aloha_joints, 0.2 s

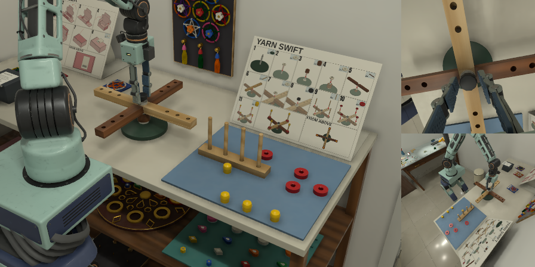R joints -42 36 -37 103 27 50 81, 509 117 912, 1 0 -100, 100 2 1, 43. Torso joints 338. Base. Camera -554 -721 1610, 73 43 -54, 50 -86 0
[-0.734, 0.625, -0.649, 1.790, 0.469, 0.881, 1.422, 0.31, 0.338, 0.000, 0.000, 0.000]

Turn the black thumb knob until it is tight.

[-0.666, 0.599, -0.556, 1.792, 0.402, 0.859, 0.984, 0.31, 0.339, 0.000, 0.000, 0.000]
